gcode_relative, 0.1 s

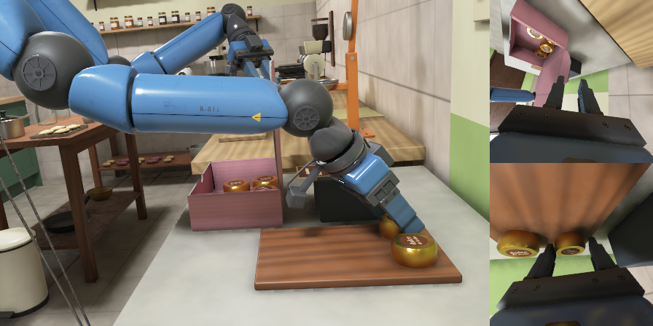R 761 -230 37, 59 13 -80, -21 98 0, 63. L 628 194 213, 26 -66 -71, 93 37 0, 29. Base. Camera 527 -826 293, 3 97 -25, 99 -6 -9

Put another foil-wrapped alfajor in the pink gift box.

T1 G91 G1 X0.8 Y-0.1 Z0.5 A0.0 B0.0 C0.0 S59.4
